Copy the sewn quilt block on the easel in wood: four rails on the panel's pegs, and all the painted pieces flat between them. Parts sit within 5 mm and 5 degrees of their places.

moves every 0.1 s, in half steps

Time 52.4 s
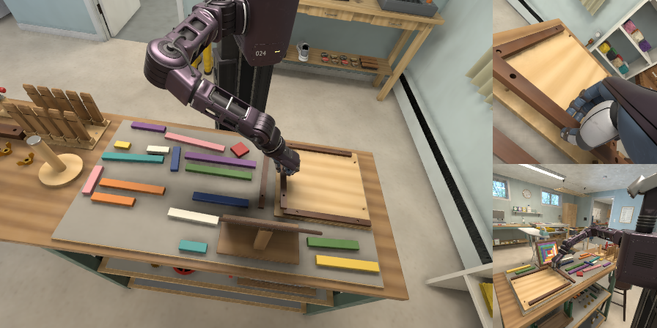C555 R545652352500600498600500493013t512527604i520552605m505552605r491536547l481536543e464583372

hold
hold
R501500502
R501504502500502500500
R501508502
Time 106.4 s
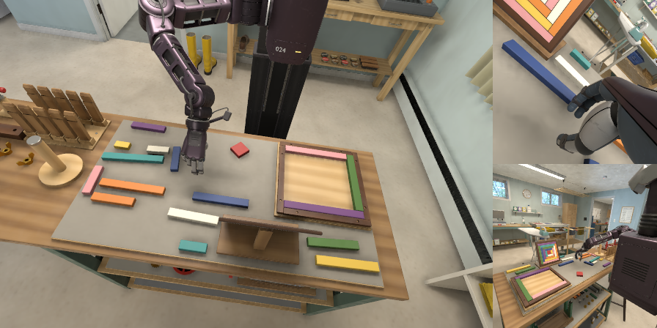C555 R478651350500600501490501401032t513517605i520562605m505562605r492534555l482533550e447579425

R375504464e485518519
R375506466
R381506467498500502500
R390508471
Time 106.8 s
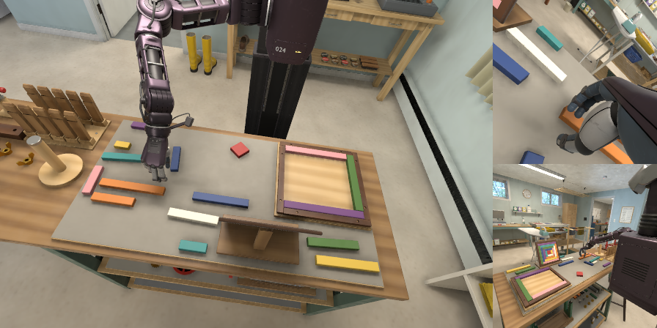C555 R453652343501600501490501401032t513517605i520562605m505562605r492534555l482533550e445582427

R401508473
R411508475
R431508481
R450506485
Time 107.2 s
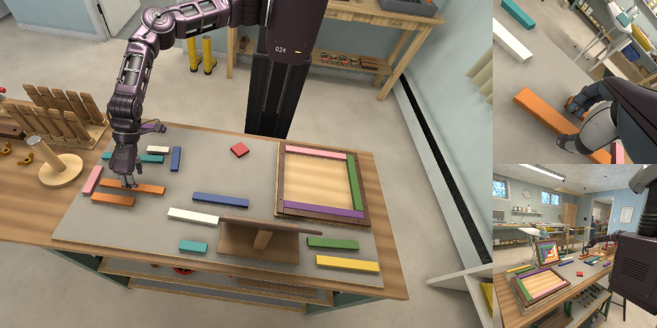C555 R435654338500600501490501401032t513517605i520562605m505562605r492534555l482533550e448589423

R474502493
hold
hold
hold
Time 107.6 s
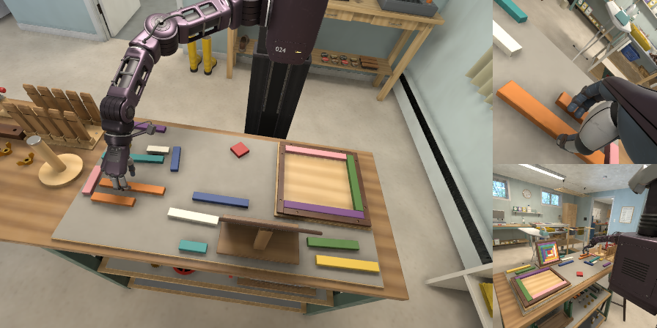C555 R432655337500600500490500401032t513517605i520562605m505562605r492534555l482533550e449591422

hold
hold
R502496502
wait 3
R505512503498500500500
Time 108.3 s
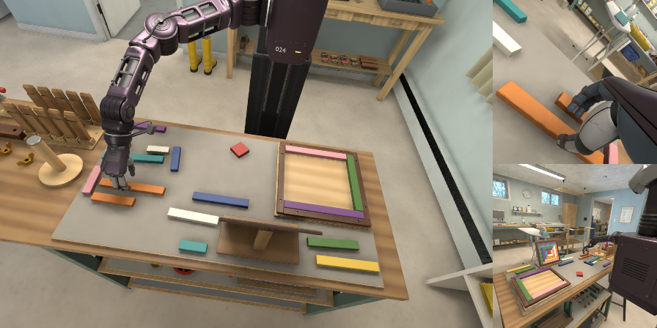C555 R431654337500600500490500401032t513517605i520562605m505562605r492534555l482533550e449591422

R503526504
R503532504
R503530504500502500500
R502520502
